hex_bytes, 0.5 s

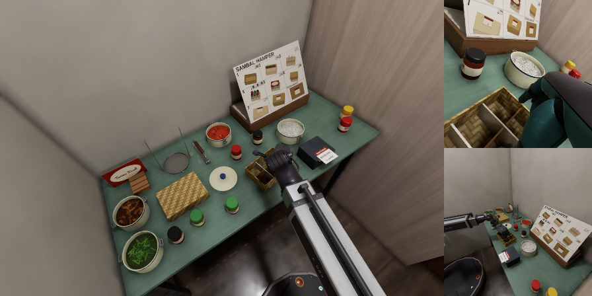R 158 754 530, -12 97 19, 54 -10 83, 46, tips 15 3 122, 15 91 122, 6 36 87, -8 32 78, -18 32 70. Base. Camera 847, -8 77 63, 99 11 0

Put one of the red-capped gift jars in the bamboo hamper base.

9B47E67E67F970037B94C8018118058017BE8068038027ED800800800800800800800800800
